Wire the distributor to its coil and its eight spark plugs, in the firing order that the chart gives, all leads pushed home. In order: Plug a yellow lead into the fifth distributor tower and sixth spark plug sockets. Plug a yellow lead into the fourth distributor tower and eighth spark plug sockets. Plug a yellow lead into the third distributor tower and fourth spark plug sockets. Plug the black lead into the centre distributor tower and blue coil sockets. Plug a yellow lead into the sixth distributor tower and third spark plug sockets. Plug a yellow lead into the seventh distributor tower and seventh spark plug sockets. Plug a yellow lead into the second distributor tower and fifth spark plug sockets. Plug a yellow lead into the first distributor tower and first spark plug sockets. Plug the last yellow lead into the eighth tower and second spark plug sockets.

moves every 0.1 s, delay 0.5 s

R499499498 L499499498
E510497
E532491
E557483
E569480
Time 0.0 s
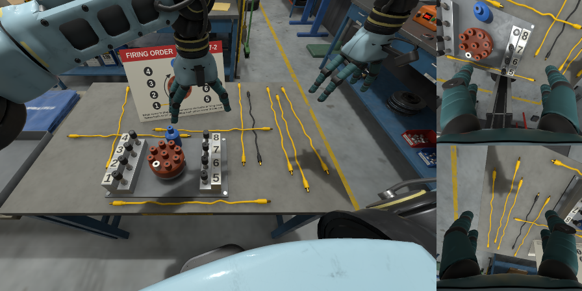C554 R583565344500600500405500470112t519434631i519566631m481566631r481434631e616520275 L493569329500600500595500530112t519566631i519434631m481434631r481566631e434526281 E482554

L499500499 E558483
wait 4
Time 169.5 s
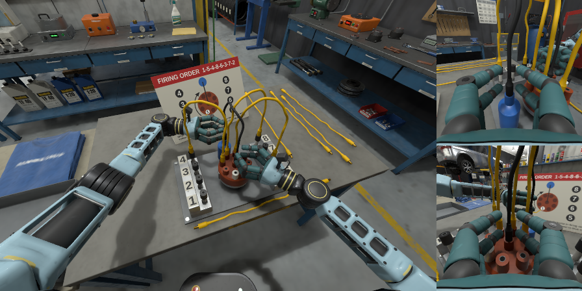C549 R524605331419500559559500581021t519481631i519519631m481518631r481481631e607603234 L505605361599502489489500401021t519519631i519481631m481481631r481519631e441586293 E500549

R541492500494486490500t500494500i500506500m500507500r500494500e522470514 L449470507501498512500t500507500i500494500m500494500r500506500
R538497506494485488500e521471525 L456470505501498513500
R535499510494484487500e519471533 L463471501501498513500e474480499
R532500512495485485500 L469475497501498513500t500502500
R530501513495486484500 L472480493501498513500
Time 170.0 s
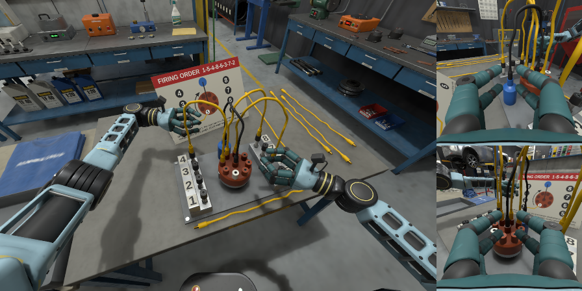C549 R542599322415508553553500585021t519481631i519519631m481518631r481481631e616592223 L482598365599509491491500400021t519519631i519481631m481481631r481519631e430583294 E500549

R528501512496487483500 L475485488501499512500
R527500510496487483500 L478489483501499512500
R525499508496488482500 L481494479500499511500
R524499507496489481500 L484497475500499511500
R522500506497490480500 L486501472500499510500
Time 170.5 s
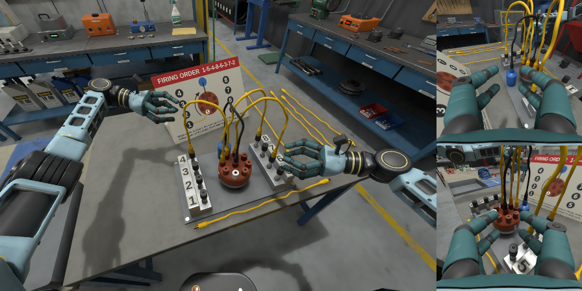C549 R557598325409529531532500595033t519475631i519525631m481525631r481475631e625579232 L464586366596529494494500400034t519525631i519475631m481476631r481525631e418574293 E500549

R521501505498490480500 L488502470500500510500
R520502505499491480500 L490504469500500510500
R519503506500491480500 L492504468500500511500
R517505507500491480500 L495503469500500511500
R516507507500491480500 L497502470500500511500
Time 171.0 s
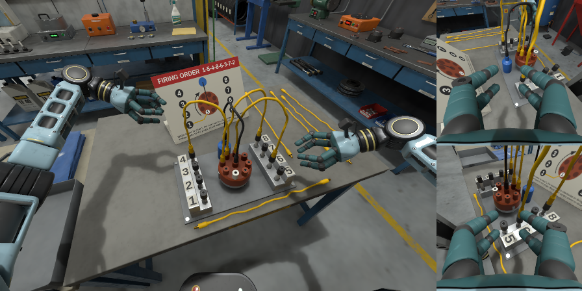C549 R569599329416553511513500599033t519475631i519525631m481525631r481475631e627573246 L456583359589546497496500400034t519525631i519475631m481475631r481525631e406574286 E500549

R516510508501491480500 L498501472500500512500
R516511509502491480500 L499501472500500513500
R516512509503491479500 L500500473500499513500e486488486
R516513509503491479500 L501500472500499514500
R517513507503491479500 L501501471500500514500
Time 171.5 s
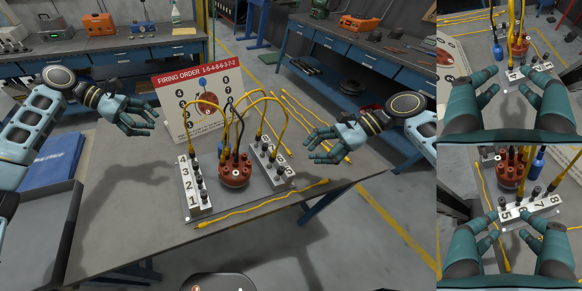C549 R579601332435576499499500600033t519475631i519525631m481525631r481475631e624573256 L452585346580560499498500400034t519525631i519475631m481475631r481525631e395575275 E500549

R518514506504491480500 L501504470499500515500
R520515505505492480500 L502509469499500516500
R521519504505492480500 L502515468499500516500
R521529502506493481500 L503527469500500515500
R518538500505493483500 L502538472500500514500
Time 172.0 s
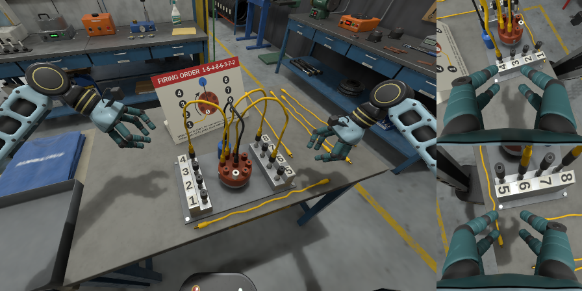C549 R587607336461592494485500599033t519475631i519525631m481525631r481475631e620572264 L451586334566575500499501400034t519525631i519475631m481475631r481525631e388571268 E500549

R512542499504495487500 L501542480500500510500
R506539499503496492500 L501539489499500507500
R501526499502498496500 L500525495
R499513499 L500512498
hold
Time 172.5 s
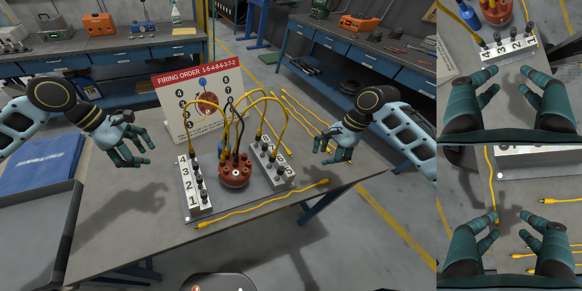C549 R598616338490599497474500596033t519475631i519525631m481525631r481475631e620572266 L452593321546589501500501400034t519525631i519475631m481475631r481525631e384567262 E500549

hold
hold
B496499501
B485497502
B473494504
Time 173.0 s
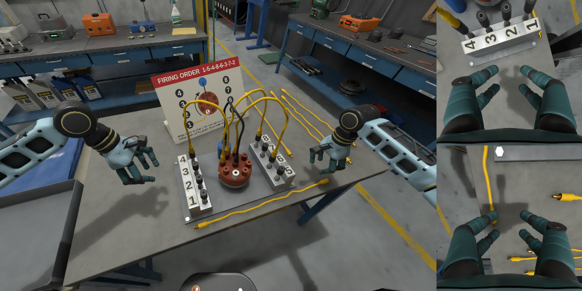C549 R600628338500600500470500595033t519475631i519525631m481525631r481475631e619575264 L452606317539592500500500400034t519525631i519475631m481475631r481525631e383568259 E500549

R501497494 B469493505
B476495504
hold
hold
hold
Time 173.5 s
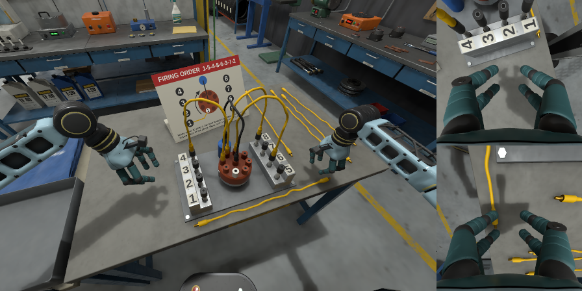C549 R600629337500600499470501595033t519475631i519525631m481525631r481475631e620575263 L452606316539592499500499400034t519525631i519475631m481475631r481525631e383568258 E500549

hold
hold
hold
hold
hold
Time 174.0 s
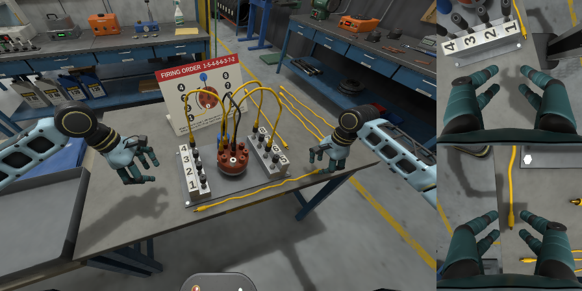C549 R600628339500600500470500595033t519475631i519525631m481525631r481475631e619575267 L452605318539592500500500400034t519525631i519475631m481475631r481525631e383569261 E500549

hold
hold
R500499498
hold
R500504499t500505500i500496500m500495500r500505500
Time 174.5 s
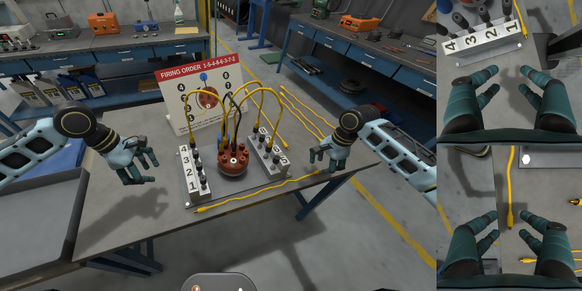C549 R600628339500600500470500595033t519475631i519525631m481525631r481475631e619575265 L452606317539592500500500400034t519525631i519475631m481475631r481525631e383569259 E500549

R499517500501500499500
R499528500t500505500i500496500m500495500
R499531499
R499527499t500508498i500488497m500488497r500512497
R499522498t500502500i500498500m500497500r500502500
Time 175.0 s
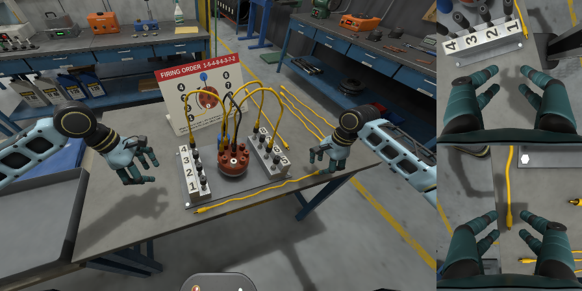C549 R600628338500600500470500595033t519475631i519525631m481525631r481475631e620575264 L452606317539592500500500400034t519525631i519475631m481475631r481525631e383569259 E500549

R499515499t500499500m500501500
R500509499m500504501r500496501
Rr500497501
R500502499
Rt500503500i500498500m500497500r500503500
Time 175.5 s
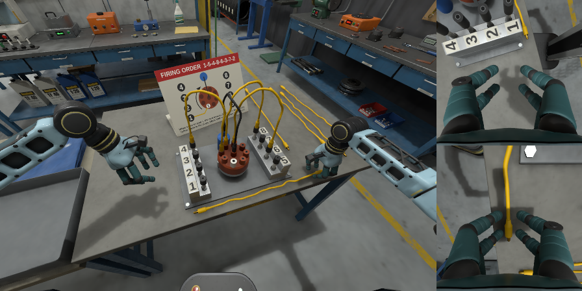C549 R600639339501600500470500595021t519482631i519519631m481519631r481481631e618578264 L452606317539592500500500400034t519525631i519475631m481475631r481525631e383569259 E500549

Rt500504500i500496500m500496500r500505500
Rm500496500
Rt500504500i500496500m500496500r500504500
Rt500504500i500496500m500496500r500504500
Rt500502500i500498500m500499500r500501500
Rt500506497i500490496m500489495r500512495
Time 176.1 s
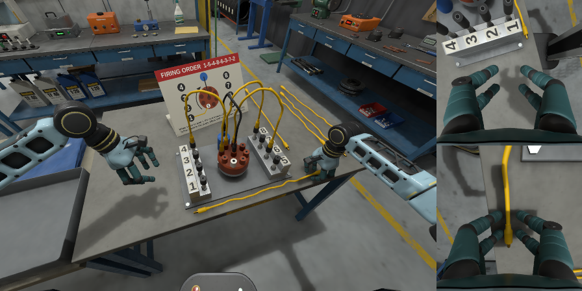C549 R600643339501600501470500595020t519482631i519518631m481518631r481482631e617580264 L452606317539592500500500400034t519525631i519475631m481475631r481525631e383569259 E500549

Rt500514493i500478488m500476487r500525487
Rt500521488i500468479m500465478r500536478
Rt500521489i500469480m500465478r500536478
hold
R500497499
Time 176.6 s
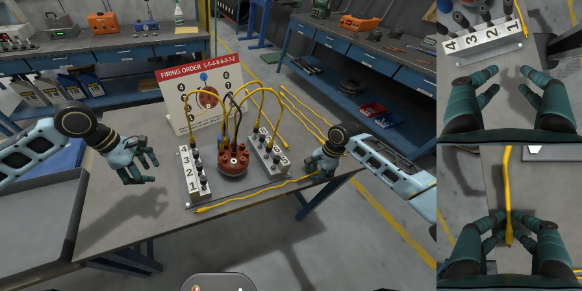C549 R600643339501600501470500595009t519487631i519513631m481514631r481485631e617580264 L452606317539592500500500400034t519525631i519475631m481475631r481525631e383569259 E500549

R500493499
R500485499
R500478499
R500480499
hold
R500496499
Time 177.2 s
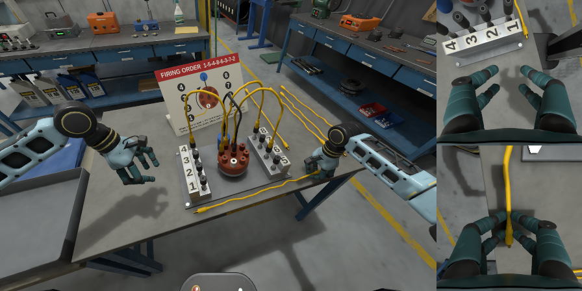C549 R600643339501600501470500595003t519490629i519509629m481512630r481487630e617580264 L452606317539592500500500400034t519525631i519475631m481475631r481525631e383569259 E500549

hold
hold
R501499503500497500500 L513502496500498501500
R503499507499493501500 L528504493500496503500
R505498512499490502500 L544504490500494503500
